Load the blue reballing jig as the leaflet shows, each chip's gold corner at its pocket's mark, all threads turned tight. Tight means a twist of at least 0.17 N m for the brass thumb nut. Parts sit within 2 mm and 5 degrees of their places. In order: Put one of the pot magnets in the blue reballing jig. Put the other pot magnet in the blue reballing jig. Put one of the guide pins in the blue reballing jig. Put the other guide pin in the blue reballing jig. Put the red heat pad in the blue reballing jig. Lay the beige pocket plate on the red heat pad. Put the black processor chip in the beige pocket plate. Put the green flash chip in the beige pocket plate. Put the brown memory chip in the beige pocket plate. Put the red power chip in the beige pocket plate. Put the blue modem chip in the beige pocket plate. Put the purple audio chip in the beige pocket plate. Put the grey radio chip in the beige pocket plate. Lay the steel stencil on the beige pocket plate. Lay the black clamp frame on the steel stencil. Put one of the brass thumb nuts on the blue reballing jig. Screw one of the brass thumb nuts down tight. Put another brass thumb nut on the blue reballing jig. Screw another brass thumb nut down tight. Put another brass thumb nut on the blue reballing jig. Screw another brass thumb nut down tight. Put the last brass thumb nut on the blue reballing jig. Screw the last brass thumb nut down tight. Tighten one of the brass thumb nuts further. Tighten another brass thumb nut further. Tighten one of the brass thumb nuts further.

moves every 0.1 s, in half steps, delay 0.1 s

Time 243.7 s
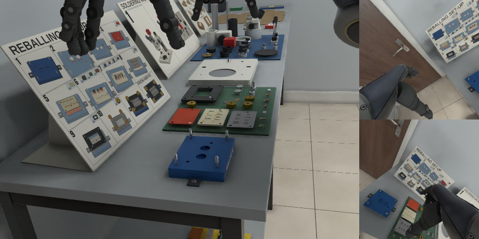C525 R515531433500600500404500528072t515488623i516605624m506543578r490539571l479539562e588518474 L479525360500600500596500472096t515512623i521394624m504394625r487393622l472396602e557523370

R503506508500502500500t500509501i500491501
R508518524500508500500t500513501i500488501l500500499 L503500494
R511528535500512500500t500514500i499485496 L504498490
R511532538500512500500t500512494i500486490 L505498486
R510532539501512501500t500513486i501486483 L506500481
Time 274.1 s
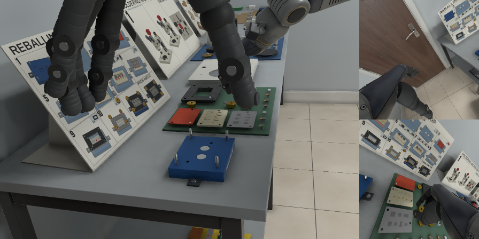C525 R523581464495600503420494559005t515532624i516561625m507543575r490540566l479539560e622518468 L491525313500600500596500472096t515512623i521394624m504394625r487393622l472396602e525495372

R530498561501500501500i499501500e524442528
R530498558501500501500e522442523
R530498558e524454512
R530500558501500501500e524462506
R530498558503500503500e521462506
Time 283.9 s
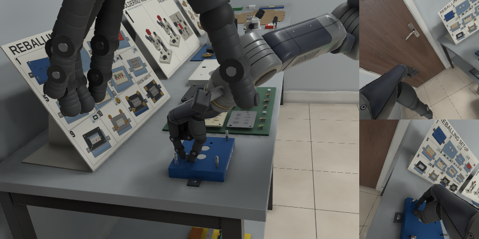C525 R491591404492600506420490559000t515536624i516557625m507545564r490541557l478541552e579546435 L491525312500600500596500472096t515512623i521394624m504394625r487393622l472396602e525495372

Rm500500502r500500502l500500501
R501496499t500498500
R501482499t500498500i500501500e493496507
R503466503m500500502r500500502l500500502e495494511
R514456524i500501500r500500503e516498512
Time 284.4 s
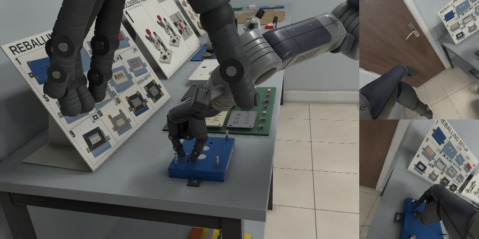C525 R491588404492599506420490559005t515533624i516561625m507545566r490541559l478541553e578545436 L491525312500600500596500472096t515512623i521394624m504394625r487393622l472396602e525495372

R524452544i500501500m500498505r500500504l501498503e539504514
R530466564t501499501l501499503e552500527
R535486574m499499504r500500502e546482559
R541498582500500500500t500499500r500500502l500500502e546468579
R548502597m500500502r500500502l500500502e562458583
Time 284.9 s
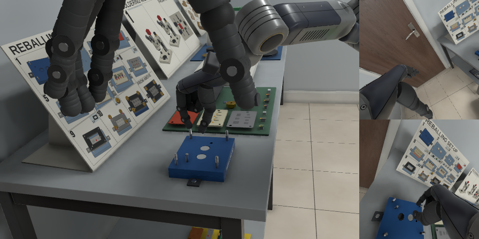C525 R498580419491599505420490559006t515531625i516562625m506543571r490541563l478540557e590542448 L491525312500600500596500472096t515512623i521394624m504394625r487393622l472396602e525495372

R555500609m500500502e576448580
R558500614m500500502r500499501l500500501
R559500613m500501502r500499501l500499501e577428570
R558498614e574420561
R556498613e574422544
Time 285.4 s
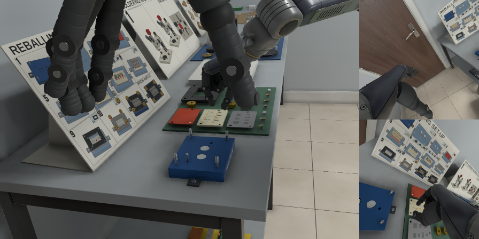C525 R513581449491599505420490559007t515531624i516562625m506543574r490540566l478540559e612524467 L492525312500600500596500472096t515512623i521394624m504394625r487393622l472396602e525495372

R556498613l501500500e572426529
R556498613e564426522
R556498613e553424519
R556498613e542424517
R557498611e529426516
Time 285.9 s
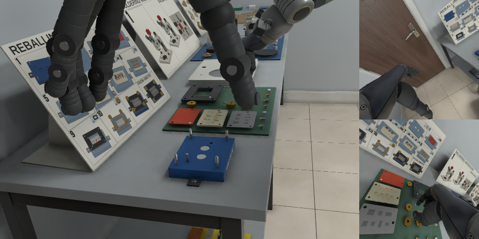C525 R529581480492600505420490559007t515531624i516562625m507544574r490540566l479539559e629503473 L492525312500600500596500472096t515512623i521394624m504394625r487393622l472396602e525495372

R554500606503500500500e518430516
R545508592
R533518570
R518528536
R509528511
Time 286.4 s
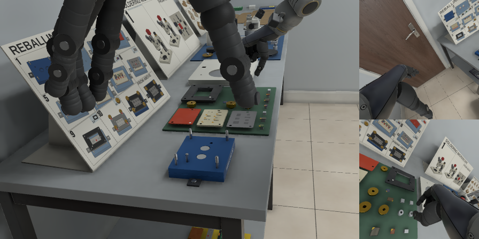C525 R540583504492599506420490559007t515531624i516562625m507544574r490540566l479539559e631492476 L491525313500600500596500472096t515512623i521394624m504394625r487393622l472396602e525495372

R504518498
hold
hold
R500498497
hold
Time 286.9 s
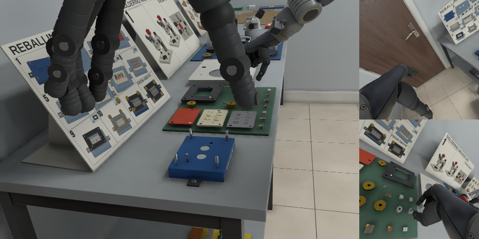C525 R541587505492599506420490559007t515531624i516562625m507544574r490540566l479539559e630495475 L491525312500600500596500472096t515512623i521394624m504394625r487393622l472396602e525495372

hold
R500498497
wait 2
R500498497
R500508497
R501518496
R501520496
R501516499
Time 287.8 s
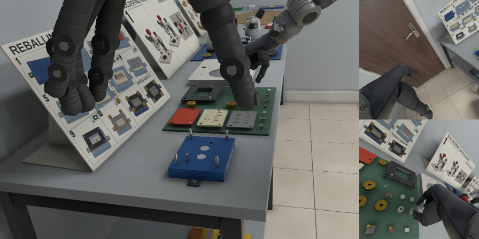C525 R541590505492599506420490559007t515531624i516562625m507544574r490540566l479539559e630498474 L491525313500600500596500472096t515512623i521394624m504394625r487393622l472396602e525495372

R501508499
hold
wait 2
Rt500503500i500496500
Rt500504500i500495500
Ri500495500
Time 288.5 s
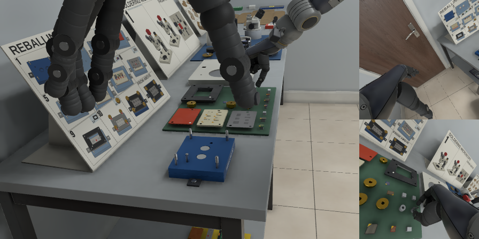C525 R541592505492599506420490559006t515532624i516561626m507544574r490540566l479539559e630499474 L491525312500600500596500472096t515512623i521394624m504394625r487393622l472396602e525495372

Rt500503500
Rt500503500i500498500
Rt500503499i501495498m500500499r500500499
Rt500501500i500499500m499500500r500501500
Rt500502499i500497499
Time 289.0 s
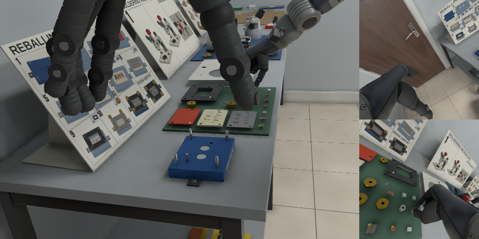C525 R541592505492599506420490559000t515536624i516555625m507544574r490540566l479539559e630499474 L491525312500600500596500472096t515512623i521394624m504394625r487393622l472396602e525495372

Rt501506498i501494498m500500497r500500498l500500498
Rr500500497
Rl501500497
Rm500500497r500500497
Rm500500497r500500497l501500498
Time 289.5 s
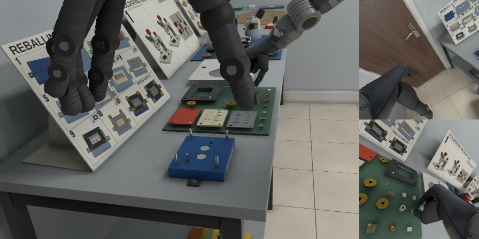C525 R541592505492599506420490559000t515537623i516554625m506544571r490540563l479539557e630499474 L491525313500600500596500472096t515512623i521394624m504394625r487393622l472396602e525495372

Rm500500497l500500498
Rm500500497r500500497l500500498
hold
R500488497m500500497r500501498l500501498
R500474497
R500454494
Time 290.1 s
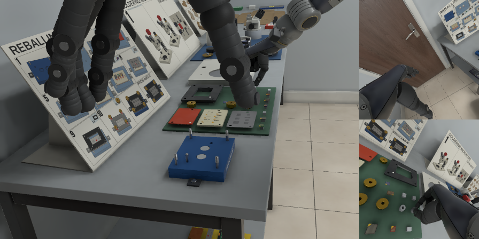C525 R541590505492599506420490559000t515537623i516554625m506544566r490541559l479540553e630497475 L491525313500600500596500472096t515512623i521394624m504394625r487393622l472396602e525495372

R497444486r500501499l500501499
R481450452
R465464415e503518494
R454480391e490548490
R450492384e477570487
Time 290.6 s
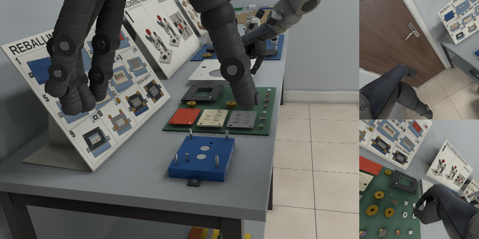C525 R535579492492599506420490559000t515537623i516554625m506544565r490542558l478541552e631498474 L492525312500600500596500472096t515512623i521394624m504394625r487393622l472396602e525495372

R448498380e466580484
R449498379e453580483
R451498380e440578482
R449500381e428578477
R449500381e420578469
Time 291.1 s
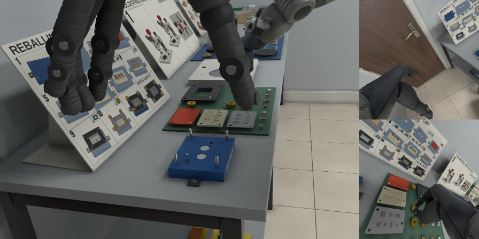C525 R521579460492599506420490559000t515537623i516554625m506544565r490542558l478541552e617520469 L491525313500600500596500472096t515512623i521394624m504394625r487393622l472396602e525495372

R449498379e415576459
R449498379
R452502384
R460514402
R469528425
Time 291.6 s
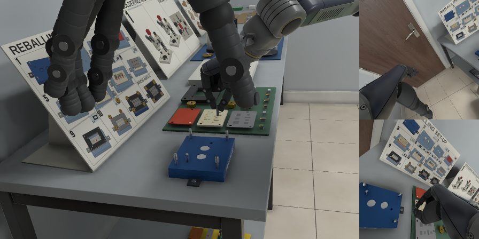C525 R507579429492599506420490559000t515537623i516554625m506544565r490542558l478541552e596539453 L491525312500600500596500472096t515512623i521394624m504394625r487393622l472396602e525495372

R484536458
R497534486
R501520499
hold
hold
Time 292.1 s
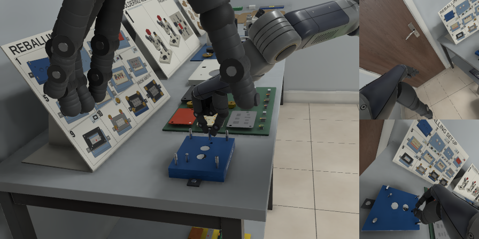C525 R503587421492599506420490559000t516537623i516554625m506544565r490542558l478541552e593541449 L491525312500600500596500472096t515512623i521394624m504394625r487393622l472396602e525495372

hold
R503500500499500501500
R506502500
R506502500
R503504500
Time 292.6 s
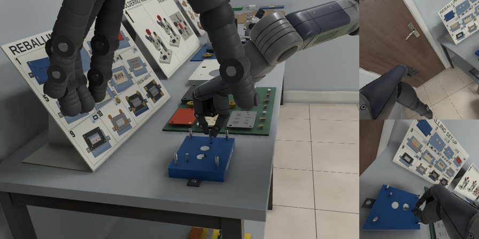C525 R504587421491599506420490559000t516537623i516554625m506544565r490542558l478541552e594541449 L491525312500600500596500472096t515512623i521394624m504394625r487393622l472396602e525495372

R501504501
R501504499
R501506499
R501506499
hold
